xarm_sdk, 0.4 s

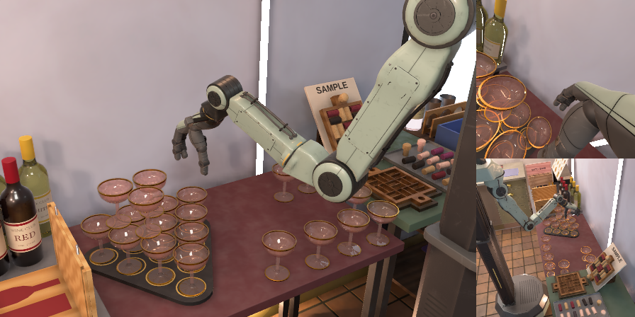R 632 231 978, 0 0 -100, 99 12 0, 95, tips 19 -1 149, 31 113 150, 8 113 150, -13 49 79. Base. Camera -546 779 1638, 77 -45 -45, -50 -87 2
arm.set_servo_cartesian([632.4, 230.8, 978.2, -179.9, -0.2, 97.2])
arm.set_gripper_position(701)
arm.move_thumb(19.1, -1.1, 148.7)
arm.move_index(31.2, 113.2, 150.1)
arm.move_middle(8.5, 113.0, 150.2)
arm.move_ring(-13.3, 48.6, 79.3)
base.move(0.0, 0.0, 0.0)

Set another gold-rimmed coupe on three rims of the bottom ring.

arm.set_servo_cartesian([643.8, 134.3, 955.2, -179.6, 0.0, 92.4])
arm.move_thumb(19.2, -0.4, 148.7)
arm.move_index(31.2, 113.5, 150.1)
arm.move_middle(8.4, 113.2, 150.2)
arm.move_ring(-13.3, 48.7, 78.5)
